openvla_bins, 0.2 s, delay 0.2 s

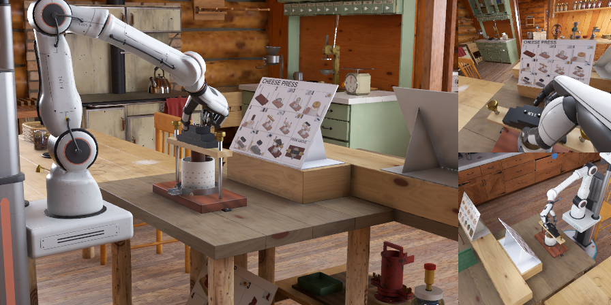R -101 -88 2205, -33 70 63, 84 -9 54, 39, tips 22 25 176, 21 109 178, 9 63 97, -15 59 86, -31 57 78. Base. Camera 567, 0 -98 -18

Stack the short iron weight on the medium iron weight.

128 126 128 128 128 128 72 127 128 128 128 128 128 127 127 129 128 128 129 128 128 128 128 128 128
